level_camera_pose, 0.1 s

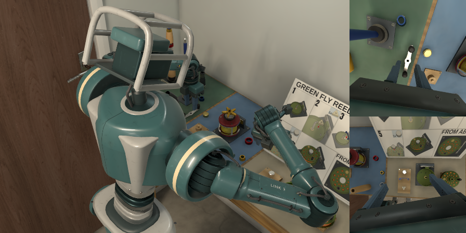R 280 1134 1148, 25 92 32, 83 -3 -56, 110. L 10 1284 1567, -1 100 -1, 66 0 -75, 36. Base. Camera 1336, -3 65 76, 100 4 0
R570783537525592532583497444110 L503821642499600499566500425036 B500500500

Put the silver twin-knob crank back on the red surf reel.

L503822642499600499566500425036
